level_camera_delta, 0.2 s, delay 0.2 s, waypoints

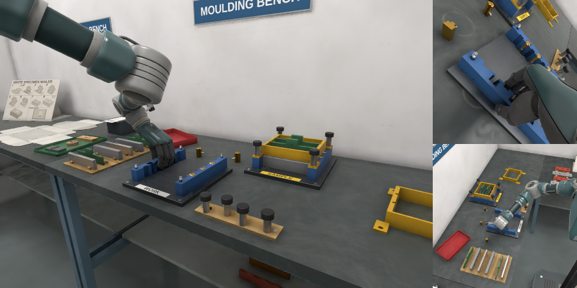R -192 316 805, -4 100 0, 94 4 -34, 17, tips 16 34 124, 20 69 125, 4 63 125, -12 61 122, -27 62 109. Base. Camera 347, -1 30 95, 100 3 0

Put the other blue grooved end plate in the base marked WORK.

R499503500500500500502t500499500i500501500m500501500r500501500l500502500 B501500500
